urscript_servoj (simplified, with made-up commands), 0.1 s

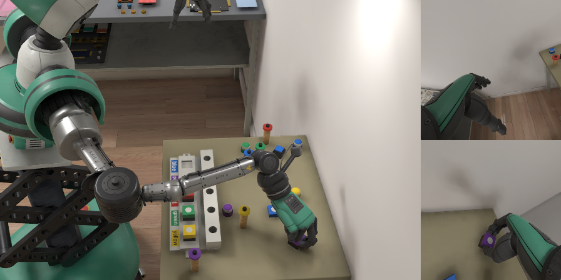R joints 40 83 -19 83 47 -77 69, 512 -659 30, 3 -3 -100, 35 -94 4, 24, tips 15 27 124, 23 66 125, 7 66 124, -10 43 56, -22 42 51. L joints 135 21 -79 96 83 -98 73, 511 -13 288, 0 0 -100, -100 0 0, 96, tips 15 12 123, 21 -106 124, 4 -106 125, -13 -107 122, -28 -104 102. Torso joints 130. Base. Camera 27 -1178 960, 32 67 -67, 91 -42 1
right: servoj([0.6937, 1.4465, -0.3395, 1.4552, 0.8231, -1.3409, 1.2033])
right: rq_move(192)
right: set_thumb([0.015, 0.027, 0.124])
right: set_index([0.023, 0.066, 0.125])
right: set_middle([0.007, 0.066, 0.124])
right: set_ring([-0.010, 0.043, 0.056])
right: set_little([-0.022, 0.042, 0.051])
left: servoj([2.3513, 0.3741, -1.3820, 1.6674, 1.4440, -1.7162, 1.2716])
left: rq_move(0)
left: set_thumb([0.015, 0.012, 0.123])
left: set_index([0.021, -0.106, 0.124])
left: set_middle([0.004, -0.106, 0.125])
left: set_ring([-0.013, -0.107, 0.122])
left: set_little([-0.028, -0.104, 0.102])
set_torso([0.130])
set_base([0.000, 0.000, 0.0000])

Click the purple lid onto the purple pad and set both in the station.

right: servoj([0.7076, 1.4516, -0.3325, 1.4645, 0.8381, -1.3704, 1.1791])
right: rq_move(231)
right: set_thumb([0.018, 0.053, 0.115])
right: set_index([0.022, 0.052, 0.121])
right: set_middle([0.005, 0.054, 0.120])
right: set_little([-0.022, 0.042, 0.050])
left: servoj([2.3557, 0.3729, -1.3793, 1.6654, 1.4459, -1.7194, 1.2705])
set_base([0.000, 0.000, 0.0001])
